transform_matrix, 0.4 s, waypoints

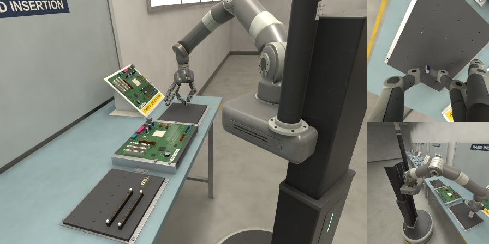R 706 -119 75, 0 0 -100, 43 91 0, 8, tips 0 -18 176, 30 108 170, 0 13 178, -30 109 169. Base. Camera -322 658 575, 72 -53 -45, -61 -79 -6
matrix: -0.905 0.425 0.000 0.706 0.425 0.905 -0.001 -0.119 0.000 0.000 -1.000 0.075; gripper: 0.008; thumb: 0.000 -0.018 0.176; index: 0.030 0.108 0.170; middle: 0.000 0.013 0.178; ring: -0.030 0.109 0.169
base: 0.000 0.000 0.000

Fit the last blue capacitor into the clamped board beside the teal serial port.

matrix: -0.905 0.425 -0.002 0.679 0.425 0.905 0.000 -0.056 0.001 -0.001 -1.000 0.120; gripper: 0.000; thumb: 0.000 -0.012 0.174; index: 0.030 0.109 0.170; middle: 0.000 0.005 0.174; ring: -0.030 0.099 0.175
